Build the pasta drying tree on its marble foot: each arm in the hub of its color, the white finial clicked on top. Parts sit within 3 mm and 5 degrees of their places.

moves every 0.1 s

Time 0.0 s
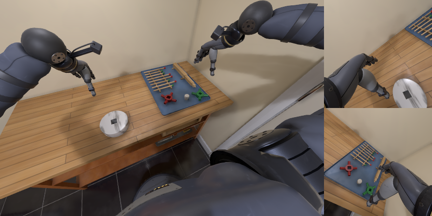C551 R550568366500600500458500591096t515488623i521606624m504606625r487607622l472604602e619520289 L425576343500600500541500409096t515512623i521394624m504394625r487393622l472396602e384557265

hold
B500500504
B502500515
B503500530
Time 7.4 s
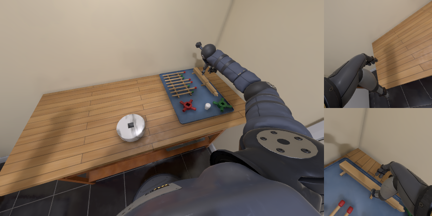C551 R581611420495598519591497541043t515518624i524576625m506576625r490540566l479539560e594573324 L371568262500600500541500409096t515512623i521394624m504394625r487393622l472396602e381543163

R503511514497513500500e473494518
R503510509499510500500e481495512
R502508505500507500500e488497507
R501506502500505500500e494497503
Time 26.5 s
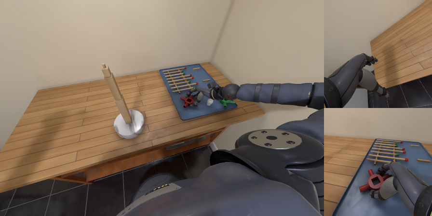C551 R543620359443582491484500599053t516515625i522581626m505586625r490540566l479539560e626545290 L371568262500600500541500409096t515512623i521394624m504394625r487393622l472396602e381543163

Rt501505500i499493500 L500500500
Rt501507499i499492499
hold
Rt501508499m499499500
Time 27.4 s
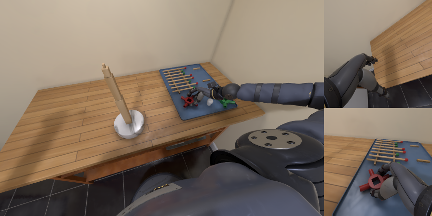C551 R543620359443582491484500599048t516517624i521579625m503581625r490540566l479539560e626545289 L370568262500600500541500409096t515512623i521394624m504394625r487393622l472396602e381543163

R500489500m499498500
R500486500
R500487500
R500492500
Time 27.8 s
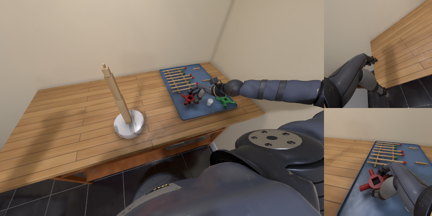C551 R543614359443582491484500599048t516517625i521579625m503580625r490540566l479539560e626543288 L370568262500600500541500409096t515512623i521394624m504394625r487393622l472396602e381543163

hold
hold
hold
R497492499500499500500
R494483498500497500500
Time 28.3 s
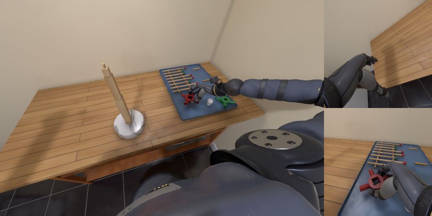C551 R542613359443582491484500599048t516517625i521579625m503580625r490540566l479539560e626542287 L370568262500600500541500409096t515512623i521394624m504394625r487393622l472396602e381543163

R486473494500494500500
R477467491500493499500
R469464489501492499500
R465464487501491499500
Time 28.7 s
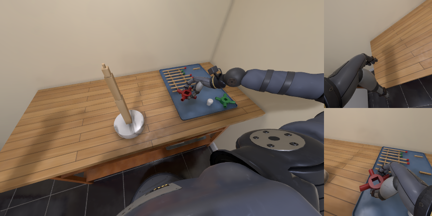C551 R533600355445583486474500597048t516517625i521579625m503580625r490540566l479539560e626543288 L370568262500600500541500409096t515512623i521394624m504394625r487393622l472396602e381543163

R463463486501491500500
R463463486501491500500
R463463487500491500500
R463463487500491501500
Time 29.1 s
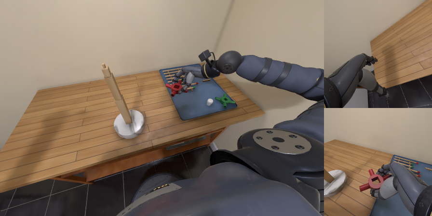C551 R517584349449583479461499592048t516517625i521579625m503580625r490540566l479539560e622550297 L370568262500600500541500409096t515512623i521394624m504394625r487393622l472396602e381543163

R465462488501491501500e478519535
R466460490501490501500e474514537
R468458491500490502500e469512538
R469458491500490502500e464509538
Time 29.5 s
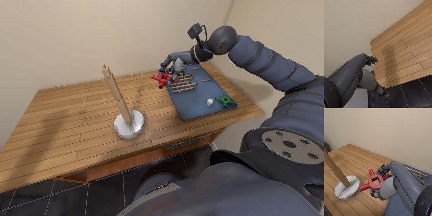C551 R503566344451583473448497586048t516517625i521579625m503580625r490540566l479539560e611557313 L370568262500600500541500409096t515512623i521394624m504394625r487393622l472396602e381543163

R469457491500490502500e463502536
R469457491500489502500
R469458489500489502500
R468459487500489501500
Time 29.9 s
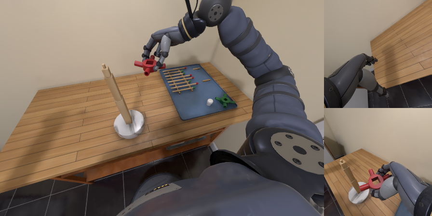C551 R489548339454581465435496576048t516517625i521579625m503580625r490540566l479539560e593556328 L370568262500600500541500409096t515512623i521394624m504394625r487393622l472396602e381543163

R466462485500488500500
R464466482500488500500
R461471478500488500500
R460477475499488499500
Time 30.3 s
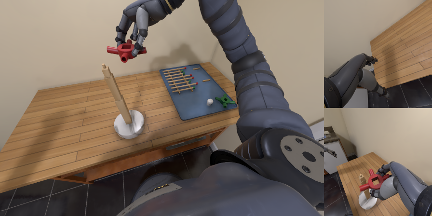C551 R474533331461582457423496563048t516517625i521579625m503580625r490540566l479539560e572549338 L370568262500600500541500409096t515512623i521394624m504394625r487393622l472396602e381543163

R465487477499489498500
R472496481500491498500
R481503487500493499500
R490508492500494500500e491502501
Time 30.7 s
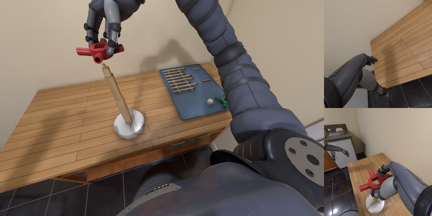C551 R461530323471583452414499551048t516517625i521579625m503580625r490540566l479539560e557545341 L371568262500600500541500409096t515512623i521394624m504394625r487393622l472396602e381543163

R496508497
R499505499500499500500
R500503500
hold
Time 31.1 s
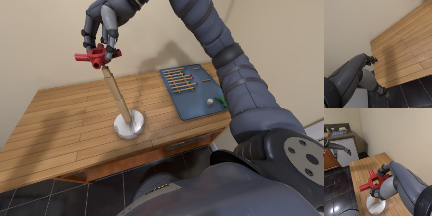C551 R460533322472583451413499548048t516517625i521579625m503580625r490540566l479539560e556546341 L370568262500600500541500409096t515512623i521394624m504394625r487393622l472396602e381543163

hold
hold
hold
R500506500501499500500
R500512500
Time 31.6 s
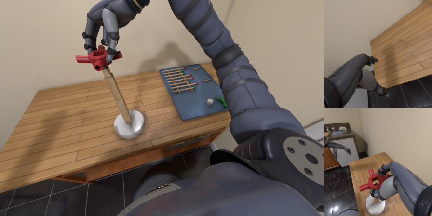C551 R460535322472583451412499548048t516517625i521579625m503580625r490540566l479539560e557546341 L370568262500600500541500409096t515512623i521394624m504394625r487393622l472396602e381543163

R500518500
R500520500
R500517500
R501512500
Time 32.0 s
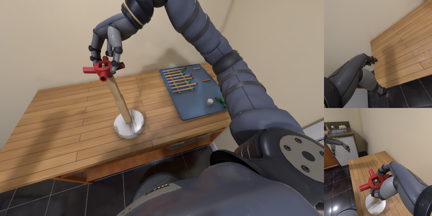C551 R460542322472583451412499548048t516517625i521579625m503580625r490540566l479539560e559551340 L370568262500600500541500409096t515512623i521394624m504394625r487393622l472396602e381543163

R501507500
R500503500
R500501500
hold
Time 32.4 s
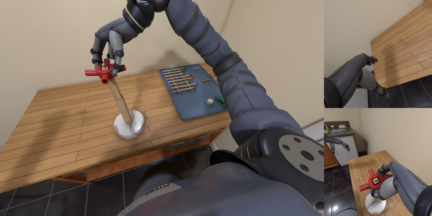C551 R460544322473583451412499548048t516517625i521579625m503580625r490540566l479539560e560553340 L370568262500600500541500409096t515512623i521394624m504394625r487393622l472396602e381543163

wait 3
R500500500
hold
R500502500
R500505500
R500509500
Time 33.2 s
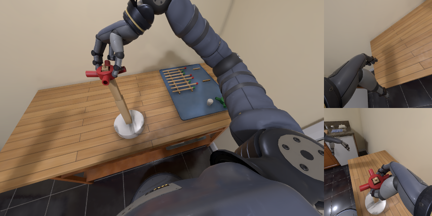C551 R460545322472583452412499548048t516517625i521579625m503580625r490540566l479539560e560553340 L370568262500600500541500409096t515512623i521394624m504394625r487393622l472396602e381543163

R500514500
R500521500
R500527500
R500530500
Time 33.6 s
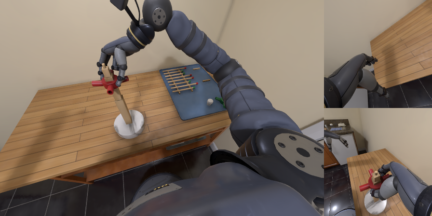C551 R460555322473583451412499548048t516517625i521579625m503580625r490540566l479539560e562559340 L370568262500600500541500409096t515512623i521394624m504394625r487393622l472396602e381543163

R501531500
R501529500
R500525500
R500519500e505505498
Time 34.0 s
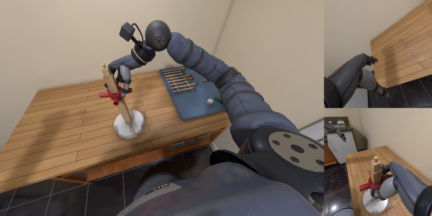C551 R460567322473583451412499548048t516517625i521579625m503580625r490540566l479539560e565566338 L370568262500600500541500409096t515512623i521394624m504394625r487393622l472396602e381543163

R500512500e504504498
R500506500e501502499
hold
R501501500500500499500
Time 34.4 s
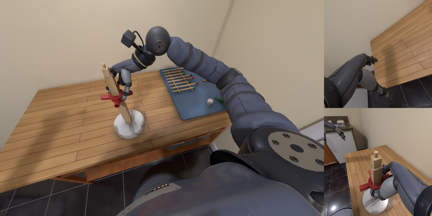C551 R460569322473583451412499548048t517517625i521579625m503580625r490540566l479539560e567567338 L370568262500600500541500409096t515512623i521394624m504394625r487393622l472396602e381543163

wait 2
Rt500506499i500495499
Rt500502500i500498500
Rt500499500i500501500m500501500
R500498501t500497500i500502500m500503500
R503488505t500496500i500503500m500504500
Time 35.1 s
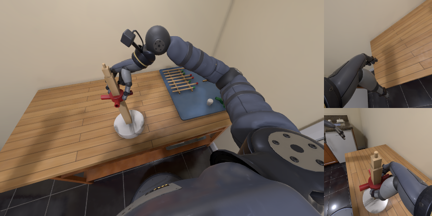C551 R460569322473583451412500548052t517515624i521581625m503582625r490540566l479539560e567567338 L370568262500600500541500409096t515512623i521394624m504394625r487393622l472396602e381543163

R506477510t500496500i499504500m500505500
R508475514t499492500i501506500m501506500
R508478515i502504500m502503500
R506487510m503502500
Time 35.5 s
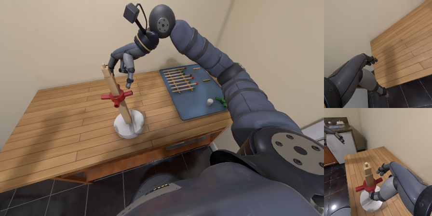C551 R463559328473583451412499548065t516507625i522587625m504587625r490540566l479539560e567562339 L370568262500600500541500409096t515512623i521394624m504394625r487393622l472396602e381543163

R502496504i502501500
Rt499500500
Rt499500500m501500500
R501499501t499504500i500496500m501496500
R506497507501502500500t500512500i500488500m500488500
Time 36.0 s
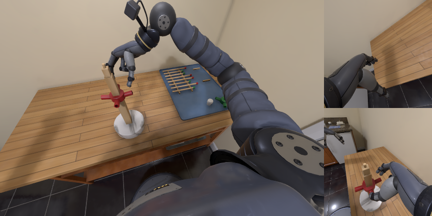C551 R464558329473583451412500548064t515507625i524586625m506587625r490540566l479539560e567561339 L370568262500600500541500409096t515512623i521394624m504394625r487393622l472396602e381543163

R512497514503504498500i500488500m500488500
R521503521504507497500t500511500i500488500m500488500
R528510526505509496500t500510500i500488500m500488500
R532518527506510496500t500510500i500488500m500488500
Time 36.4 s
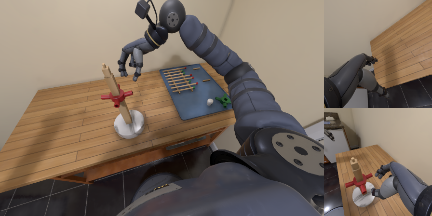C551 R472560337472587459417500556034t515521625i524570626m506570626r490540566l479539560e575560337 L371568262500600500541500409096t515512623i521394624m504394625r487393622l472396602e381543163

R534523528506511496500t500510500i500494500m500494500
R534526527506511495500t500504500i500496500m500496500
R534527527506511495500t500500499i500499500
R533527527506511495500t500507498i499495499m500495498r500500499l500500499e531500483
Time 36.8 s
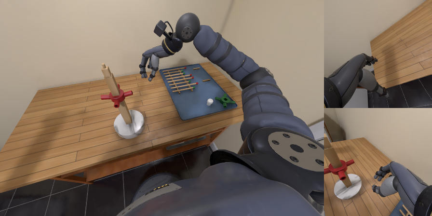C551 R487571350472592471428500569019t515529624i524563626m506563626r490540566l479539560e589563330 L370568262500600500541500409096t515512623i521394624m504394625r487393622l472396602e381543163

R533526527506511495500t500502500i500499500m500500499
R533525527506511495500i500501500m500501500
R534525528506511495500
R534524529506511495500
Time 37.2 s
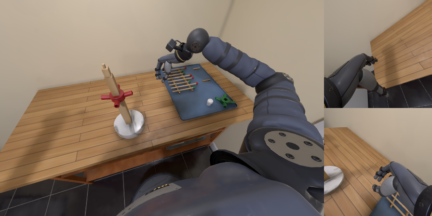C551 R502582362475596484440498580016t515531624i523562625m506562625r490540566l479539559e600563323 L370568262500600500541500409096t515512623i521394624m504394625r487393622l472396602e381543163

R534523529506511495500l500500501
R535522529506511494500r500500501
R535521529507510494500
R535520529507510495500
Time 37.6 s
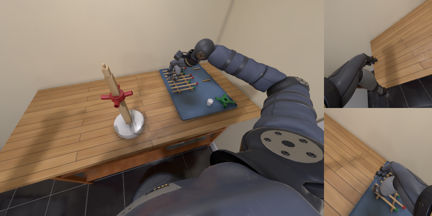C551 R517592376482598496453494588016t515531624i523562625m506562625r490540566l479539560e607563317 L370568262500600500541500409096t515512623i521394624m504394625r487393622l472396602e381543163

R536520529506510495500
R536521529506510495500
R534522527507509495500
R528521522506508495500
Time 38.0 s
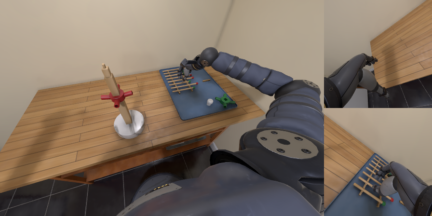C551 R533601388489599508466489593016t515531624i523562625m506562625r490540566l479539560e611563313 L370568262500600500541500409096t515512623i521394624m504394625r487393622l472396602e381543163

R520519517505507496500
R512516510504505497500
R507514505503504498500
R503509502
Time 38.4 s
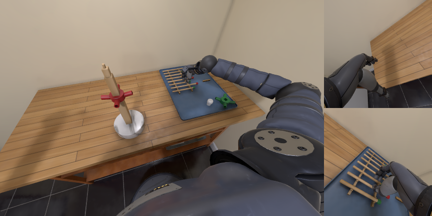C551 R540609394495599514473485595016t515531624i523562625m506562625r490540566l479539560e611564312 L370568262500600500541500409096t515512623i521394624m504394625r487393622l472396602e381543163

R501505501501501499500
R500502500
hold
R500501500
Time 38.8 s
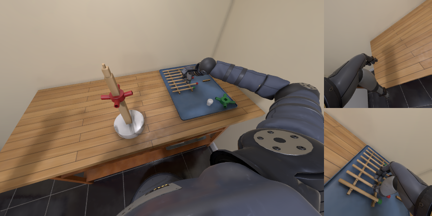C551 R540610394496599515474484595016t515531624i523562625m506562625r490540566l479539560e611565312 L370568262500600500541500409096t515512623i521394624m504394625r487393622l472396602e381543163

hold
R500500500
hold
hold
R499511500500501500500e499500501
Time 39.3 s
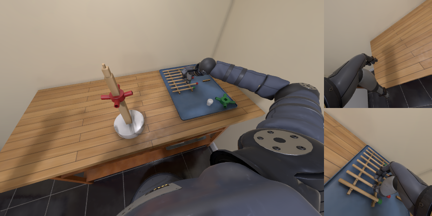C551 R540611394496599515474484595016t515531624i523562625m506562625r490540566l479539560e611565312 L370568262500600500541500409096t515512623i521394624m504394625r487393622l472396602e381543163

R498522499
R498522499
R499515500
R501507500
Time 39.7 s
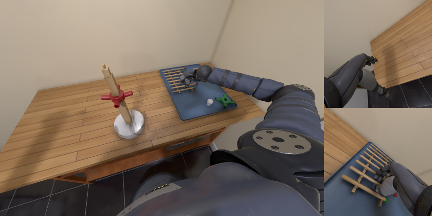C551 R539619394496599515475484595016t515531624i523562625m506562625r490540566l479539560e610567312 L370568262500600500541500409096t515512623i521394624m504394625r487393622l472396602e381543163

R501502500
hold
hold
Rt500504500i498498500m499497500
Rm499496499
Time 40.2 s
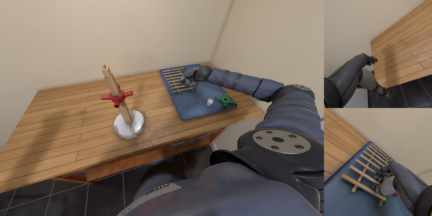C551 R539619394496599515475484595013t515533624i522562625m506561625r490540566l479539560e610567312 L370568262500600500541500409096t515512623i521394624m504394625r487393622l472396602e381543163

Rt500504500i499497500m499496499
Rt500505500i500497500m499496499
Rt500505500i500496499m499496499
Rt500506499i499496499m499496499
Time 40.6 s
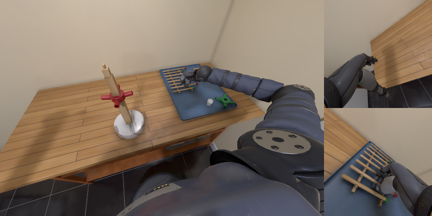C551 R539619394496599515475484595007t515536625i522558625m504557624r490540566l479539560e610567312 L370568262500600500541500409096t515512623i521394624m504394625r487393622l472396602e381543163

Rt500508498i499495499m499495498
Rt501511497
Rt501511497i499495498m500494497
Rt500511497i499495498
Rm501495497
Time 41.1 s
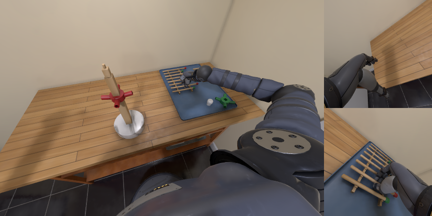C551 R539619394496599515474484595005t514537625i521557625m503557624r490540566l479539560e610567312 L370568262500600500541500409096t515512623i521394624m504394625r487393622l472396602e381543163

hold
hold
R500496500
R500491500
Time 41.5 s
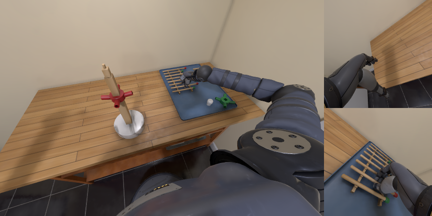C551 R539619394496599515474484595005t514537625i520557625m504557624r490540566l479539560e610567312 L370568262500600500541500409096t515512623i521394624m504394625r487393622l472396602e381543163

R500486500
R500484500
R500489500
hold
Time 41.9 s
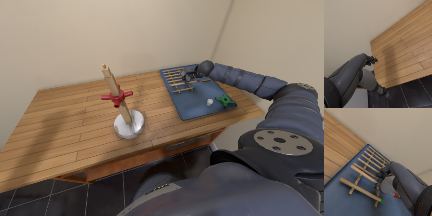C551 R539613394496599515475484595005t514537625i520557625m504557624r490540566l479539560e611565312 L370568262500600500541500409096t515512623i521394624m504394625r487393622l472396602e381543163

hold
hold
R497491499500497500500
R492482498501492500500
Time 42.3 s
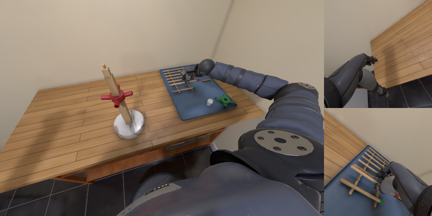C551 R538611394495599515471484594005t514537625i520557625m504557624r490540566l479539560e610565312 L370568262500600500541500409096t515512623i521394624m504394625r487393622l472396602e381543163

R484476496502488501500
R475475494502486501500
R466475492503483501500
R460477490503482501500
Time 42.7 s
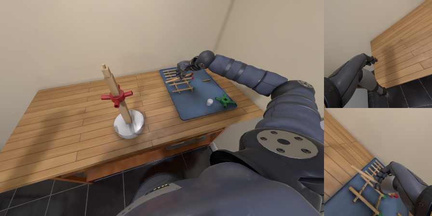C551 R526600391491598517451480585005t514537625i520557625m504557624r490540566l479539560e609564314 L370568262500600500541500409096t515512623i521394624m504394625r487393622l472396602e381543163

R458479489503482501500
R457480488503481501500e484501515
R457480487503481502500e482500516
R458480487503482502500e480502516
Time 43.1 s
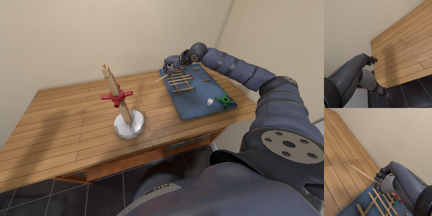C551 R507591386484597518430476567005t514537625i520557625m504557624r490540566l479539560e602564321 L370568262500600500541500409096t515512623i521394624m504394625r487393622l472396602e381543163

R459481486503482502500e480502515
R461481485503481502500
R462481485503481502500
R462480485503482502500
